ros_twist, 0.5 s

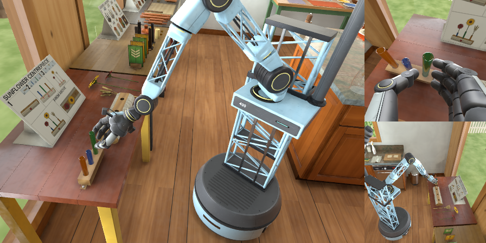R 756 -405 114, 56 -47 -68, -64 -77 1, 30, tips 0 -27 175, 30 26 178, 0 26 178, -30 26 178. Base. Camera 1142 337 881, -61 -48 -63, -66 75 7

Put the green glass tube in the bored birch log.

twist: {linear: {x: 0.026, y: -0.023, z: -0.031}, angular: {x: 0.00, y: 0.00, z: 0.00}}
gripper: {position: 0.030}
thumb: {thumb_x: 0.000, thumb_y: 0.000, thumb_z: 0.000}
index: {index_x: 0.000, index_y: 0.000, index_z: 0.000}
middle: {middle_x: 0.000, middle_y: 0.000, middle_z: 0.000}
ring: {ring_x: 0.000, ring_y: 0.000, ring_z: 0.000}
cmd_vel: {linear: {x: 0.000, y: 0.000}, angular: {z: 0.000}}
